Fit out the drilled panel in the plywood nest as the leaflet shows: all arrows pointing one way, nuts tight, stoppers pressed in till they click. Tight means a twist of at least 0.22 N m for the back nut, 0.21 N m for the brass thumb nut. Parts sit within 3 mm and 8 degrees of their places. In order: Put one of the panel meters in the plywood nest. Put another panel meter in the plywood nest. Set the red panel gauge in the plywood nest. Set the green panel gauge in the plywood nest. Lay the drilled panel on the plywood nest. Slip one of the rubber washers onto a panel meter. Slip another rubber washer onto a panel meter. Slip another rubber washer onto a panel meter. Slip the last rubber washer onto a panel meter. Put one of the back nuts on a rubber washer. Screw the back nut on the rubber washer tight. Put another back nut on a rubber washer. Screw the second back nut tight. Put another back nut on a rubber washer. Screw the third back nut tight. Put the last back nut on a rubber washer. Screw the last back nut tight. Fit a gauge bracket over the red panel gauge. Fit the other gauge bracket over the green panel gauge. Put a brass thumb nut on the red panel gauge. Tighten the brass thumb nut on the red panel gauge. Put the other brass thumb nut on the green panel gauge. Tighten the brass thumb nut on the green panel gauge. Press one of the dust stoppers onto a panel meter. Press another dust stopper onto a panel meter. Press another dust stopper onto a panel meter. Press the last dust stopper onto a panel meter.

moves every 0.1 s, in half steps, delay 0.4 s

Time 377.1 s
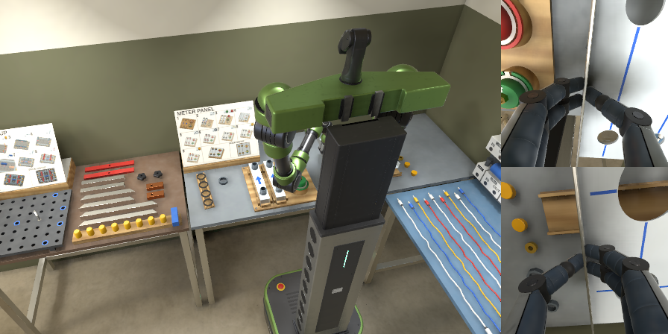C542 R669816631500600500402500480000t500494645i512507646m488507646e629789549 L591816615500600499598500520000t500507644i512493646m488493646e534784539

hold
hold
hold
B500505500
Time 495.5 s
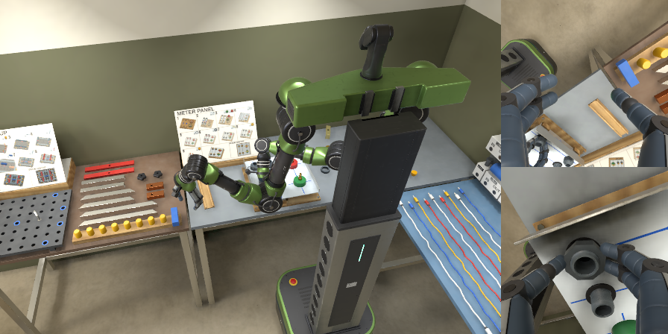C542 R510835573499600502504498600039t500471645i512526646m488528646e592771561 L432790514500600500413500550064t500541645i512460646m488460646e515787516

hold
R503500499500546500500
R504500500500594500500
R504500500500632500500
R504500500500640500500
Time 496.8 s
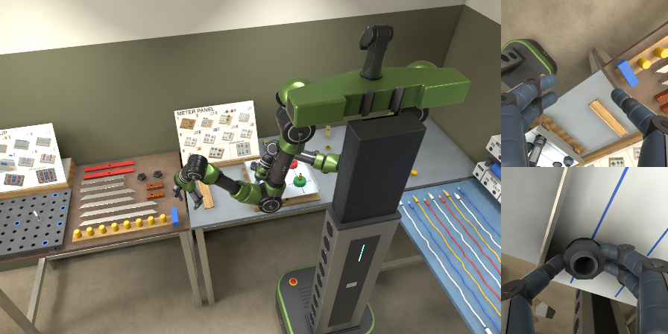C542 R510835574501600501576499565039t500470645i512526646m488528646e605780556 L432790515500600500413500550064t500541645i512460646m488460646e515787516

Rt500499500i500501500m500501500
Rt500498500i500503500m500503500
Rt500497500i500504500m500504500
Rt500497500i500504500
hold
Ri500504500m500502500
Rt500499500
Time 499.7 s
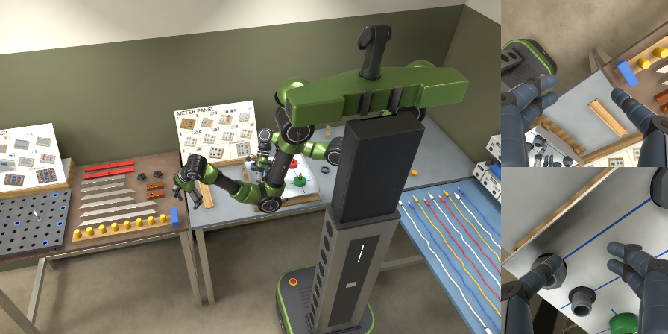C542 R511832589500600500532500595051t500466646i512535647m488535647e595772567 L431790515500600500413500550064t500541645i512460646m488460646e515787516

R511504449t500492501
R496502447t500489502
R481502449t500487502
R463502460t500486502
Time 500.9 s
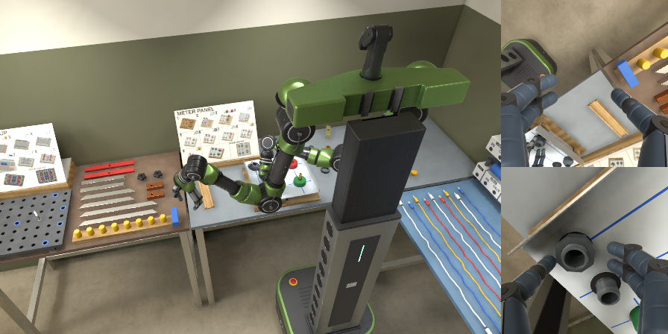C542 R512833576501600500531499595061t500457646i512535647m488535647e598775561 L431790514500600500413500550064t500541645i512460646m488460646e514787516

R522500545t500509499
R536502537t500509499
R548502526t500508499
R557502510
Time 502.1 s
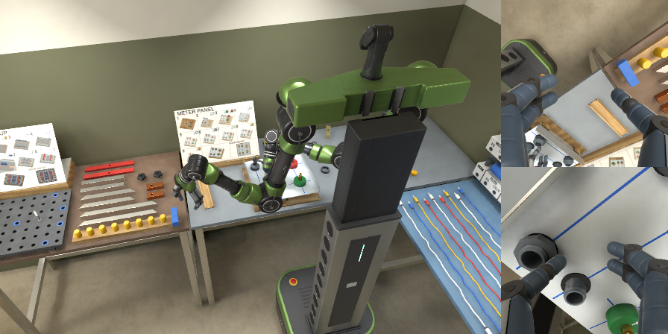C542 R518833586500600501531500595047t500470645i512535647m488535647e601776564 L432790514500600500413500550064t500541645i512460646m488460646e515787516

R455502469t500488501
R452502483
R451502497
R456500511t500501500
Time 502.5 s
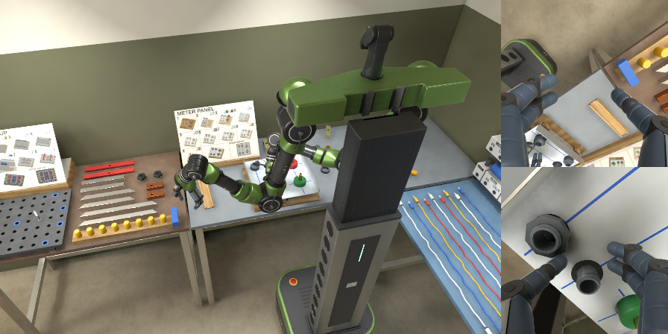C542 R520833579501600500531500595049t500469645i512535647m488535647e604778561 L432790515500600500413500550064t500541645i512460646m488460646e515787516

R464498525t500503500
R474498536t500505500
R485496542t500506500
R499498546t500508500
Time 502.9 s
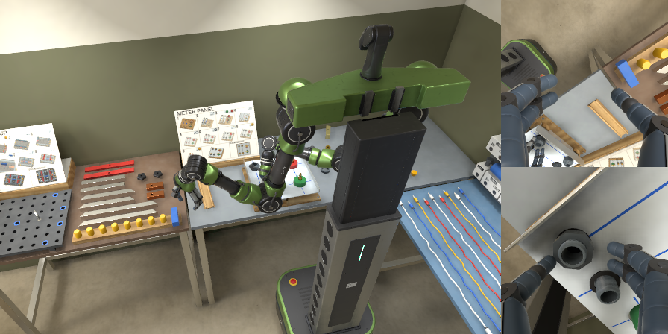C542 R513834575501600500531500595061t500456646i512535647m488535647e599776561 L431790514500600500413500550064t500541645i512460646m488460646e514787516

R515500546t500509500
R530502543t500510500
R544502532t500509499
R553502517t500507499
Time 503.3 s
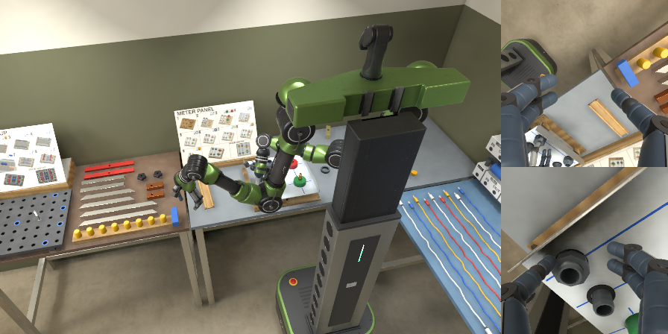C542 R507834580500600500531500595060t500457646i512535647m488535647e593771564 L432790514500600500413500550064t500541645i512460646m488460646e515787516

R557502501
R553502485
R547502472t500497500
R533500464t500496501
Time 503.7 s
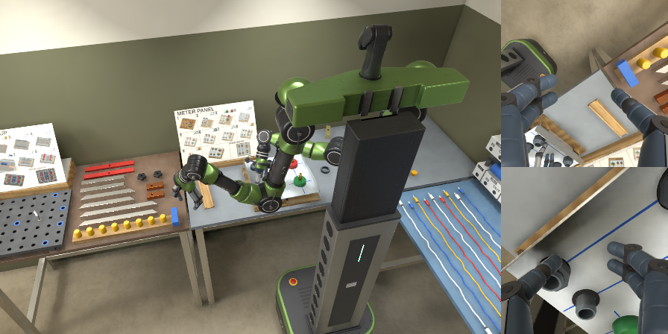C542 R509833588500600500532500595051t500466646i512535647m488535647e594771567 L431790515500600500413500550064t500541645i512460646m488460646e515787516

R522500455t500494501
R509502449t500492501
R494502448t500489501
R477502452t500487502
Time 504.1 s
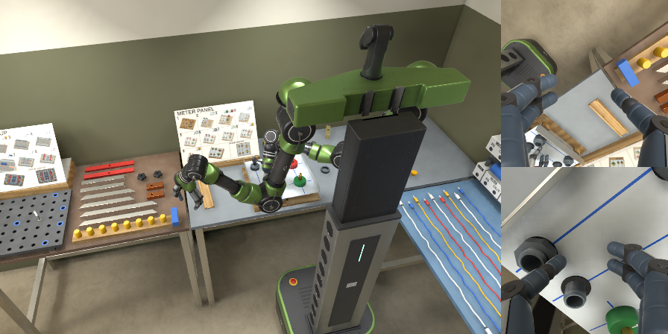C542 R518834587500600500532500595047t500470645i512535647m488535647e601776565 L432790515500600500413500550064t500541645i512460646m488460646e515787516

R462502462t500486502
R451502476t500489501
R449502491
R458500501t500498500
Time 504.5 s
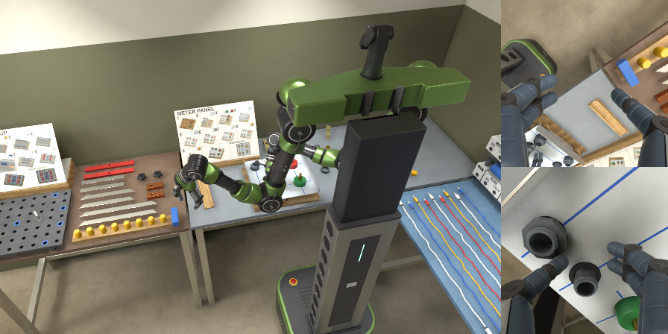C542 R521834580501600500531500595046t500472644i512535647m488535647e604778561 L432790515500600500413500550064t500541645i512460646m488460646e515787516

Rt500502500
Rt500504500
Rt500506500
Rt500506500
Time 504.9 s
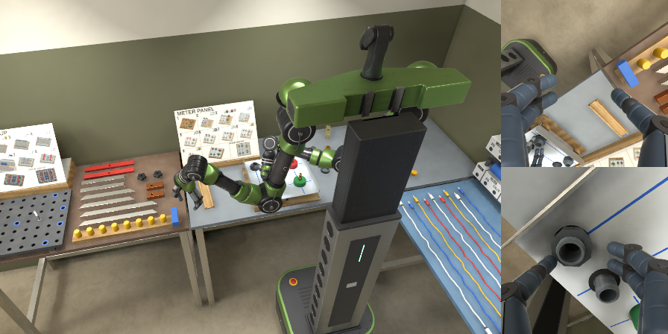C542 R514834575501600500531500595061t500457646i512535647m488535647e599776560 L431790514500600500413500550064t500541645i512460646m488460646e514787516

Rt500506500
R500500500t500506499
R493500508t500507499
R485498517t500507499
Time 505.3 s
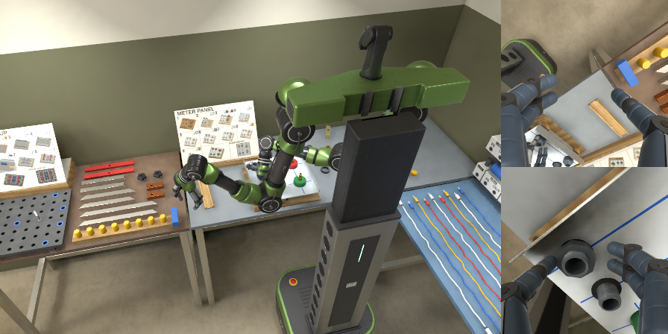C542 R510834576500600500531500595059t500459646i512535647m488535647e597774561 L432790515500600500413500550064t500541645i512460646m488460646e515787516

R481498528t500507499
R485498538
R495500544t500507499
R508500546
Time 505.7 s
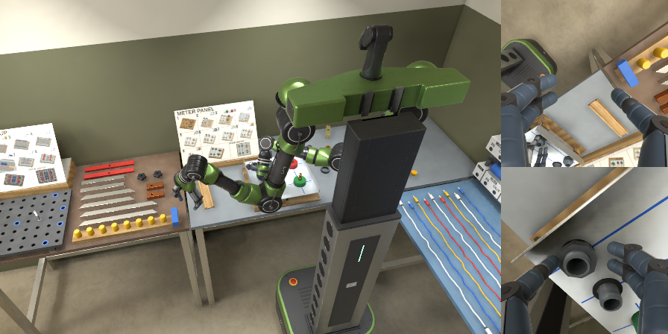C542 R510834576500600500531500595056t500461646i512535647m488535647e596774561 L432790514500600500413500550064t500541645i512460646m488460646e515787516

R520502542
R533502535t500506500
R541502524
R546502516t500502500
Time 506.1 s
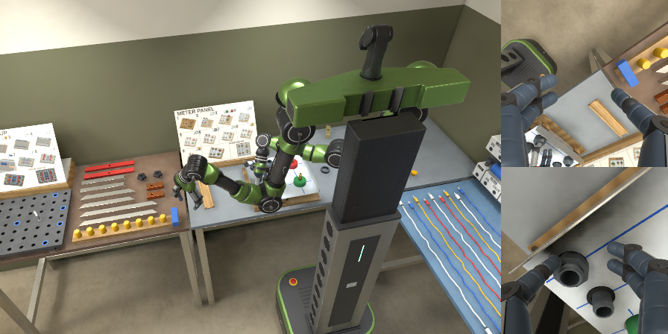C542 R507834581500600500531500595054t500463645i512535647m488535647e592771564 L432790514500600500413500550064t500541645i512460646m488460646e515787516

R536502505
Rt500497501
Rt500495501
Rt500494501
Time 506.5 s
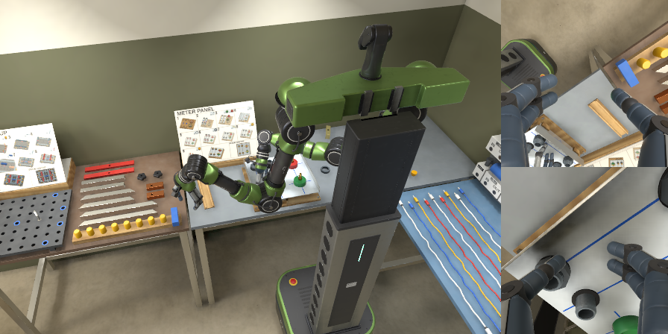C542 R509834587500600500532500595049t500468645i512535647m488535647e594771567 L431790515500600500413500550064t500541645i512460646m488460646e515787516

Rt500493501
Rt500492501
R504492498t500491501
R505476496t500490501
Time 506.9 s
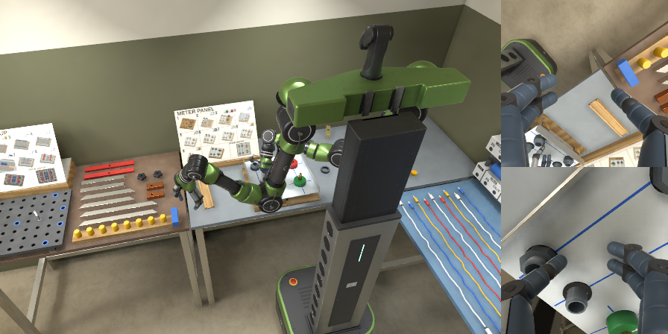C542 R514834588500600500532500595047t500470645i512535647m488535647e597773566 L432790515500600500413500550064t500541645i512460646m488460646e515787516

R498468464500480500500t500489501
R486474406500446500500
R482486385500412500500t500498500
R489496401499390497500
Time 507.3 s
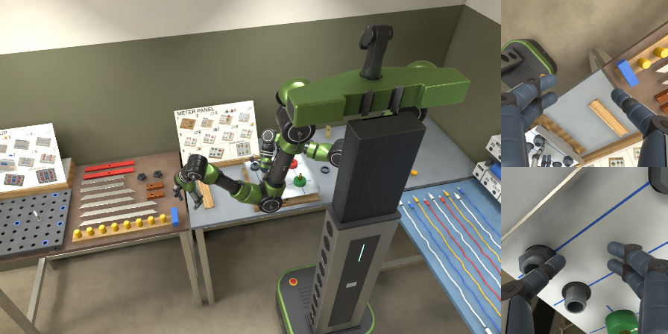C542 R514833589500600500531500595050t500468645i512535647m488535647e597773566 L432790515500600500413500550064t500541645i512460646m488460646e515787516

R495506449500402500500t500498500
R499518481498434499500t500502500
R502532497
R503536499
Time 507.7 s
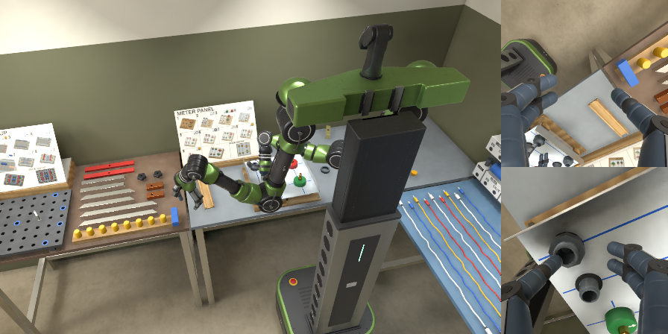C542 R512830577500600501503499600055t500463646i512535647m488535647e594772563 L432790515500600500413500550064t500541645i512460646m488460646e515787516

R503530499
R504518498
hold
hold
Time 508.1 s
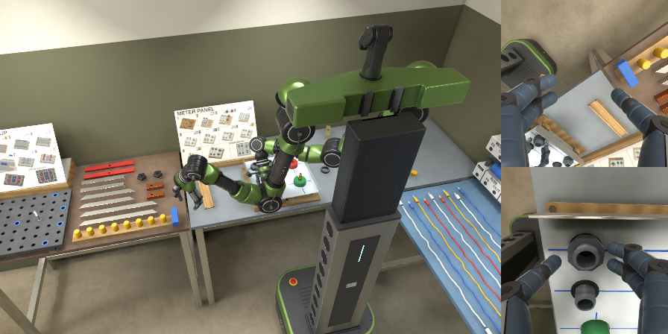C542 R511833573500600500467500594054t500463646i512535647m488535647e587768562 L432790514500600500413500550064t500541645i512460646m488460646e515787516

hold
hold
hold
hold
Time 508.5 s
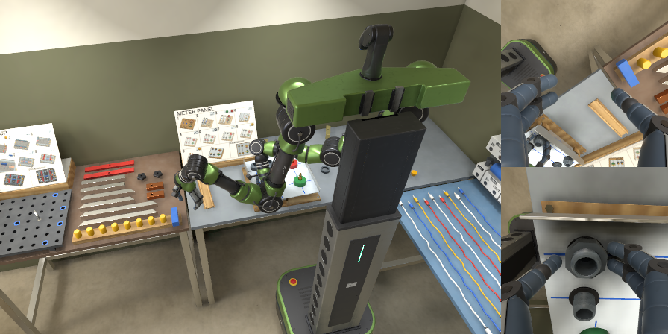C542 R511836573500600500466500594054t500464646i512535647m488535647e586767562 L432790514500600500413500550064t500541645i512460646m488460646e515787516

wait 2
R501496498t500505500i500495500m500495500
hold
R500496500499498502500t500505500i500495500m500495500
R501496498499500502500t500501500i500499500m500499500
R501498498499512502500t500508498i500493499m500493499
R501498498500526500500t500517495i500487497m500487497
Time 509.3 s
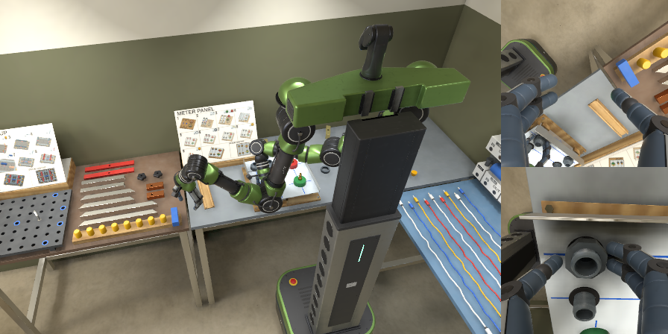C542 R511836573500600500466500594049t500466646i512533647m488533647e586767562 L432790514500600500413500550064t500541645i512460646m488460646e515787516

R503498499500538500500t500523492i500482495m500481495
R503498499500542500500t500520493i500485495m500483495
R503498499500544500500t500519494i500485496
R503496499500544500500t500517495i500486496m500484496
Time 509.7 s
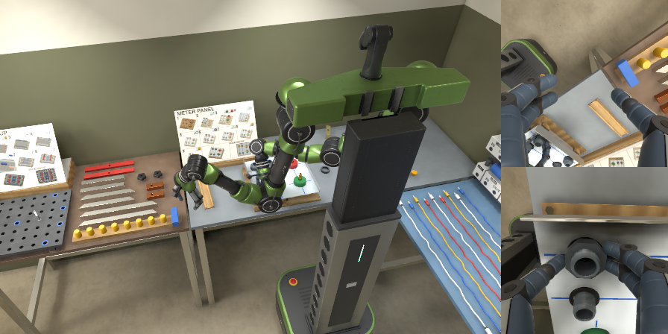C542 R511836573500600500469500595042t500470645i512529647m488530647e587767562 L432790515500600500413500550064t500541645i512460646m488460646e515787516

R503496499500544500500t500516496i500487497m500485496
R504496498500544500500
R504498498499544502500t500515496i500488497m500486496
R504498498501544503500m500486497
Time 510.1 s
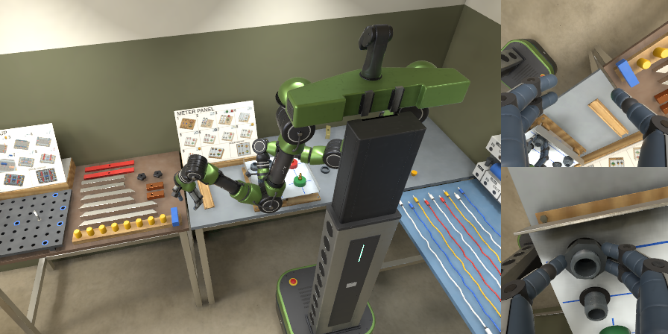C542 R511836573500600500491500600039t500472645i512528646m488529647e590770562 L432790515500600500413500550064t500541645i512460646m488460646e515787516

R504498498501544503500
R504496498500544500500t500514496i500489497m500487497
R504496498500544500500
R504498498500544500500
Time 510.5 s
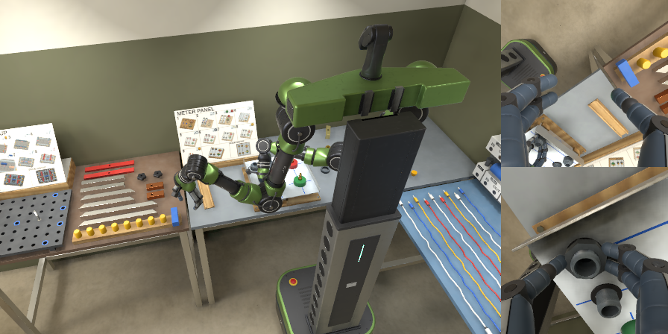C542 R511836573500600500515500599040t500471645i512528646m488529647e594773561 L432790515500600500413500550064t500541645i512460646m488460646e515787516

R504498498500544500500
R504496498500544500500
R502496497499544502500
R502498497499544502500
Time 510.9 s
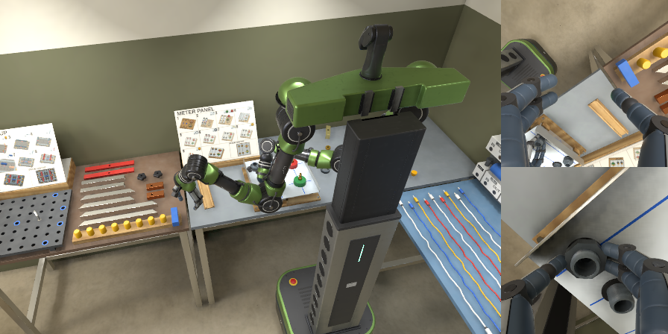C542 R511836573500600500538500592040t500471645i512528646m488529647e598776560 L432790515500600500413500550064t500541645i512460646m488460646e515787516

R502496497502544501500
R502496497502542501500
R502496497502542501500
R502496497499540502500
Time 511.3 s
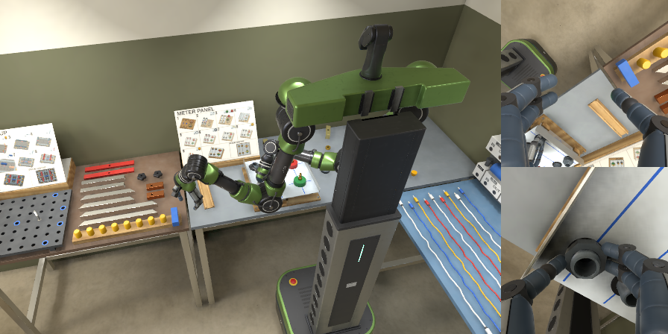C542 R511836573500600500559500580040t500471645i512528646m488529647e602778558 L432790515500600500413500550064t500541645i512460646m488460646e515787516

R502496497499530502500
hold
R502496497500508500500
hold
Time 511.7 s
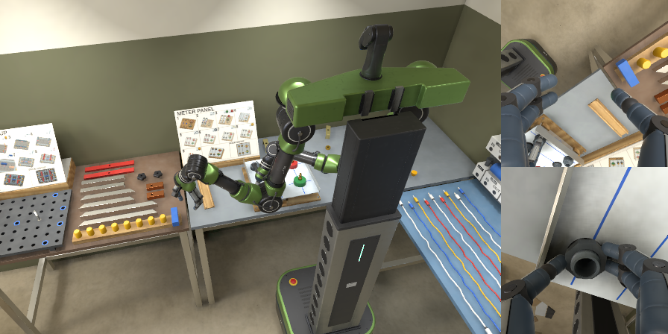C542 R511836573500600500576500564040t500471645i512528646m488529647e606780556 L432790515500600500413500550064t500541645i512460646m488460646e515787516

hold
hold
R502496497502498501500t500507499i500494499m500493499
R502498497502490501500t500499500i500499500m500499500
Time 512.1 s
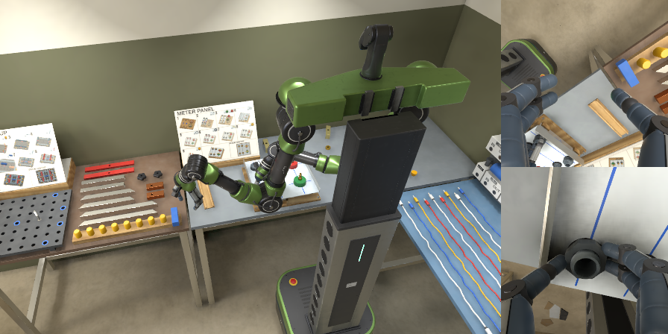C542 R511836573500600500583500556040t500471645i512528646m488529647e608781555 L432790515500600500413500550064t500541645i512460646m488460646e515787516

R503498495502460501500t500499500i500501500m500501500
R503498495500426500500t500498500i500503500m500503500
R502498497500398500500t500497500i500503500m500504500
R503498499500386500500t500496500i500504500m500504500
R502498501500382500500t500496500
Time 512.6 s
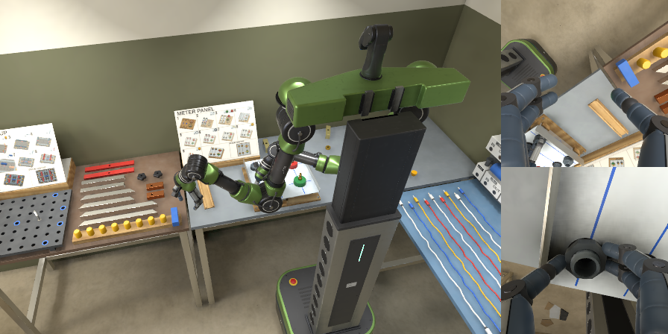C542 R511836573500600500582500557041t500470645i512529647m488530647e608781555 L432790515500600500413500550064t500541645i512460646m488460646e515787516

R503498499498382499500
R504496498498382499500
R505496496499388497500
R504496498498418499500
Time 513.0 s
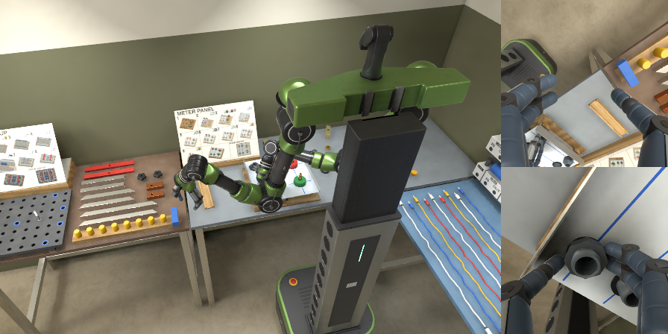C542 R511836573500600501548499587049t500467645i512532647m488533647e601777558 L432790514500600500413500550064t500541645i512460646m488460646e515787516

R502496497498452499500
hold
hold
hold
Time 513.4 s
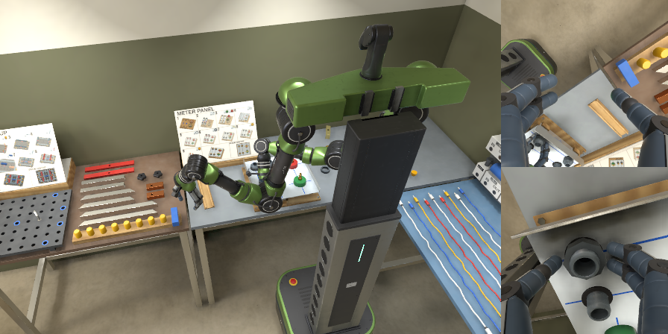C542 R511836573499600501486499599053t500464645i512534647m488535647e590770562 L432790515500600500413500550064t500541645i512460646m488460646e515787516

hold
R503500499503500499500t500505501i500495500m500495500
hold
Rt500505500i500495500m500494500
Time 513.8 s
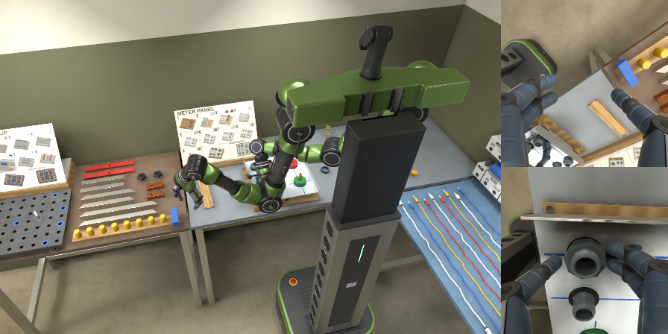C542 R511836573500600500466500594053t500464645i512534647m488535647e587767562 L432790515500600500413500550064t500541645i512460646m488460646e515787516

R501498498500504500500t500503499m500497499
R501498498500514500500t500512497i500491498m500490498
R501498498500526500500t500520494i500484496m500484496
R501498498500536500500t500523492i500482495m500481495
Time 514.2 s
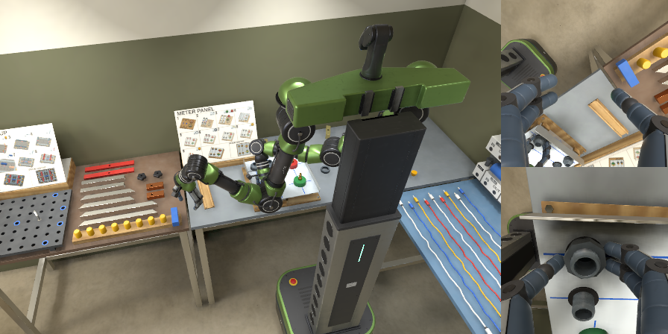C542 R511836573500600501466499594045t500468646i512531647m488531647e586767562 L432790515500600500413500550064t500541645i512460646m488460646e515787516

R501498498500542500500i500482495m500481495
R501496498500544500500t500520494i500483496m500483496
R501496498499544502500t500519495i500484496m500484496
R501496498499544502500t500518495i500485496
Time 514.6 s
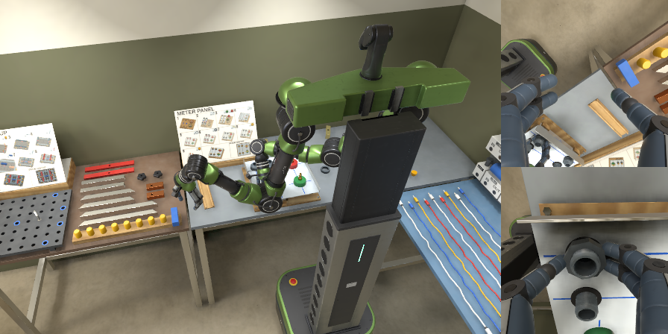C542 R511836573500600501471499596041t500471645i512529647m488529647e587767562 L432790515500600500413500550064t500541645i512460646m488460646e515787516

R503496499499546502500t500517495m500485496
R503498499500546500500t500516495i500486496m500486496
R503498499500546500500t500516496
R501496498502546501500t500515496i500487497m500487497
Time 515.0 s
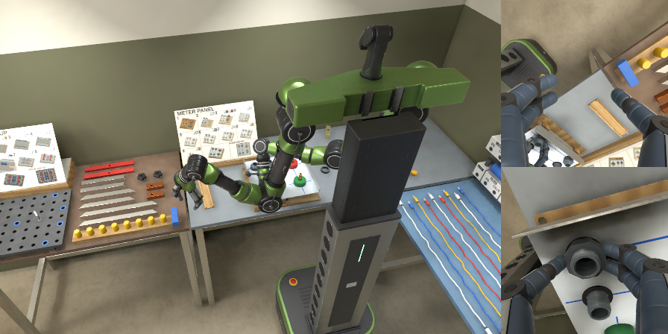C542 R511836573501600501496499600040t500471645i512529647m488529647e591770562 L432790515500600500413500550064t500541645i512460646m488460646e515787516

R501496498501546503500m500488498
R500496500499546502500
R500498500499546502500
R499498502499546502500t500514497i500487497m500491498
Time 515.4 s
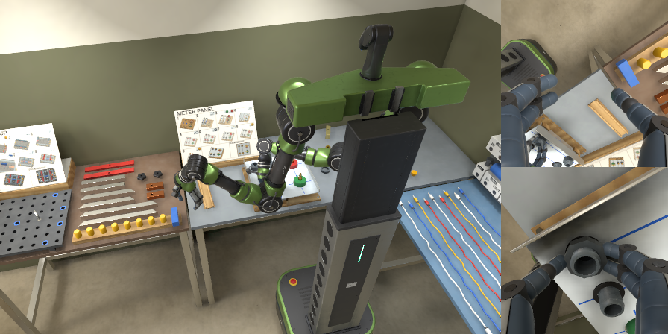C542 R511836573501600501517499598040t500471645i512528646m488528646e595773561 L432790515500600500413500550064t500541645i512460646m488460646e515787516

R497498501501548503500i500488497
R497498501502548501500t500513497i500489497m500492498
R497498501502548501500m500493498
R502498501500548500500m500491497
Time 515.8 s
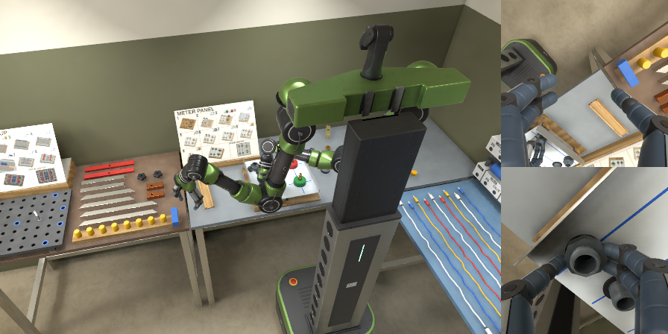C542 R511836573501600500542499591040t500471645i512529647m488527646e599776559 L432790514500600500413500550064t500541645i512460646m488460646e515787516

R503498499499546502500t500514496i500489497m500489497
R505498499500546500500
R506498497502544501500
R506498494502532501500
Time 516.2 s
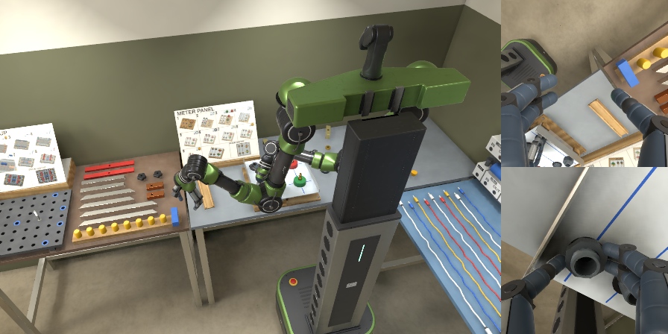C542 R510836573500600501563499578040t500471645i512528646m488529647e603778558 L431790515500600500413500550064t500541645i512460646m488460646e515787516

R506498494500520500500i500492498m500486497
R507498492
hold
hold
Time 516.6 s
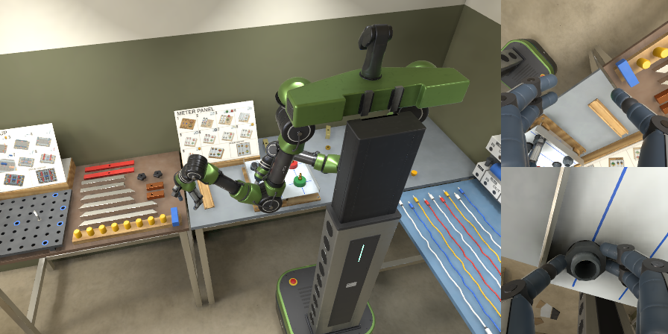C542 R510836574500600501579500561039t500471645i512526646m488530646e606780556 L432790515500600500413500550064t500541645i512460646m488460646e515787516

hold
R504498498500500500500
hold
hold
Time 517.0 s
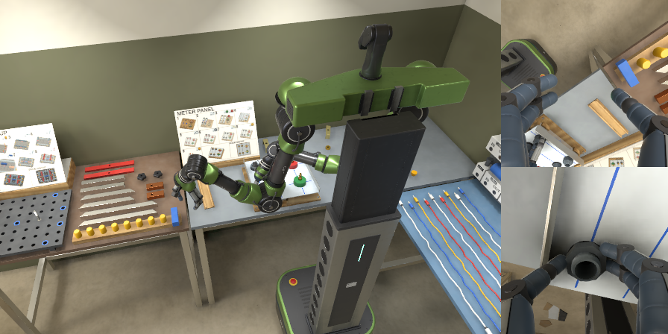C542 R510836574500600501582500557039t500471645i512526646m488531647e607781555 L431790515500600500413500550064t500541645i512460646m488460646e515787516

hold
R503498499500500500500
hold
hold
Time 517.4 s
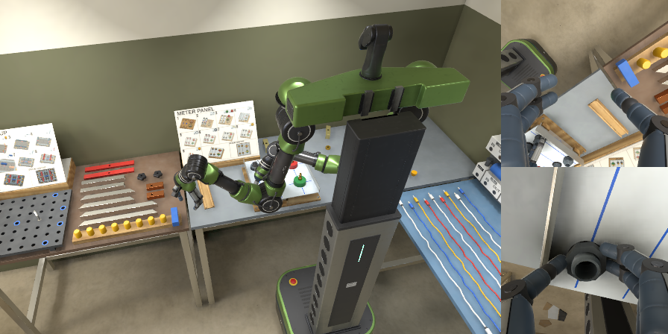C542 R510836574500600501582500557039t500472645i512526646m488530647e607781556 L432790515500600500413500550064t500541645i512460646m488460646e515787516

hold
Rt500509498i500495499m500490498
Rt500503500i500498500m500497500
Rt500499500i500501500m500501500
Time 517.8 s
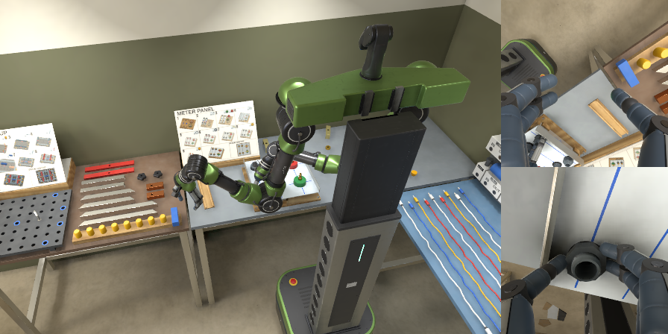C542 R510836574500600500582500558039t500472645i512526646m488530647e607780556 L432790514500600500413500550064t500541645i512460646m488460646e515787516

Rt500498500i500502500m500502500
Rt500497500i500504500m500503500
Rt500496500i500506500m500504500
Rt500491500i500510500m500506500
Rt500490500i500508500m500504500
Rt500490500
Rt500490500
hold
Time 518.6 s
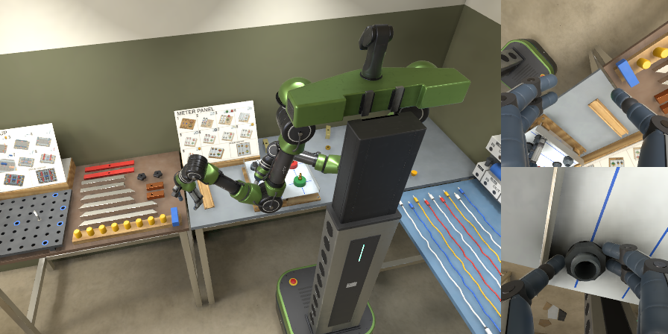C542 R510836574500600500582500557047t500468645i512530646m488534647e607780556 L432790515500600500413500550064t500541645i512460646m488460646e515787516

Rt500491500
R499496495
R501486491500502500500t500491501
R504472493501504498500t500490501
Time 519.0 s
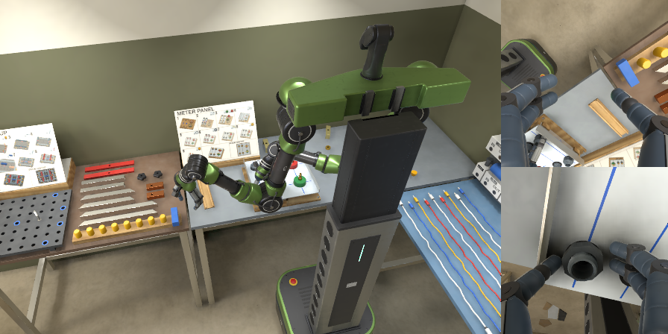C542 R511836574500600500582500557057t500463645i512538646m488537647e607781556 L432790515500600500413500550064t500541645i512460646m488460646e515787516

R515452506501506498500
R529438529500510500500t500493500
R556438563500514500500
R581444591500518500500t500504500
R602452611500520500500t500507500
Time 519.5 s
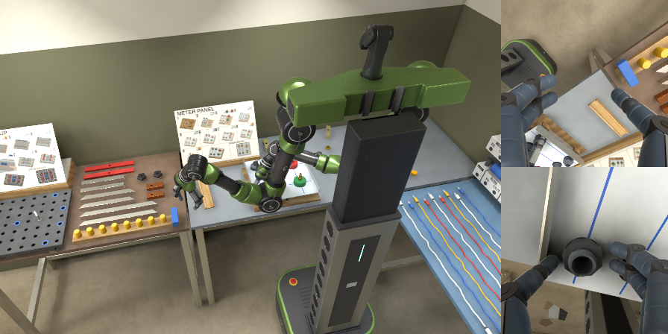C542 R511834574500600500583500556062t500459646i512538646m488537647e607781555 L432790515500600500413500550064t500541645i512460646m488460646e515787516

R614454618500522500500
R620458619501524498500
R626462618501524498500
R630468614501524498500
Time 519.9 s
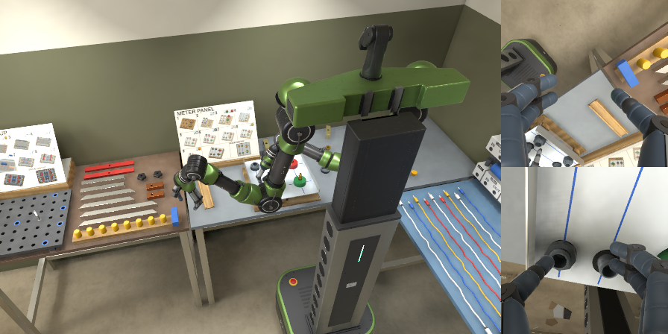C542 R519825584500600500587500550065t500456646i512538646m488537647e612782557 L432790514500600500413500550064t500541645i512460646m488460646e515787516

R636476612501524498500
R641484608501524498500
R643490605501524498500
R646494602501522498500
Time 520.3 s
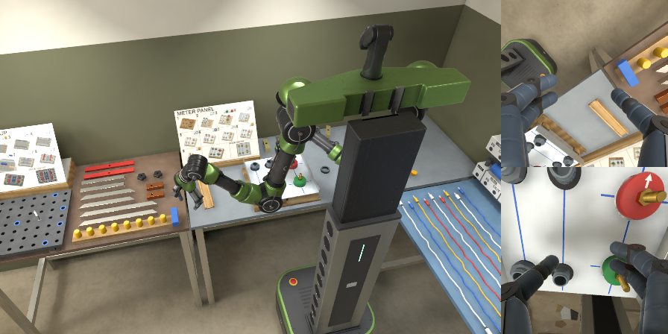C542 R538818603500600500592500539060t500460646i512538646m488537647e621785559 L432790515500600500413500550064t500541645i512460646m488460646e515787516

R649496597501522498500
R653498592501522498500
R655500588501524498500
R658498583501524498500
